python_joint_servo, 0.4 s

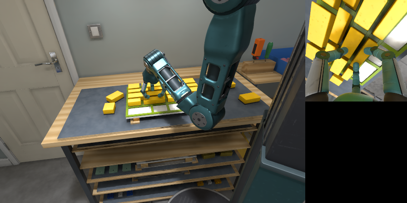R joints 15 -3 129 -29 -81 -150, 391 -161 976, 13 -17 -98, -58 78 -22, 47, tips 0 -33 153, 27 16 152, -27 16 152. Torso joints 769. Base. Camera 12 450 1404, 45 -70 -55, -86 -50 -5
arm.servo_j([0.269, -0.053, 2.248, -0.513, -1.417, -2.614])
arm.gripper.move(0.047)
arm.move_thumb(0.000, -0.033, 0.153)
arm.move_index(0.027, 0.016, 0.152)
arm.move_middle(-0.027, 0.016, 0.152)
torso.move(0.769)
base.move(0.000, 0.000, 0.000)

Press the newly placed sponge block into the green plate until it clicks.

arm.servo_j([0.205, 0.025, 2.220, -0.536, -1.497, -2.611])
arm.gripper.move(0.075)
arm.move_thumb(0.000, -0.044, 0.153)
arm.move_index(0.041, 0.024, 0.153)
arm.move_middle(-0.041, 0.024, 0.153)
